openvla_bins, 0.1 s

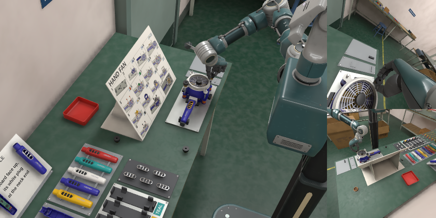R 220 -156 1707, -2 68 73, 65 -55 53, 18, tips 15 29 124, 24 62 126, 6 62 125, -10 43 56, -22 42 51. Base. Camera 1963, 5 -69 -72

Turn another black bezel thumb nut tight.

128 127 128 128 128 128 41 126 116 131 129 135 130 128 133 130 128 128 128 128 128 128 128 128 128
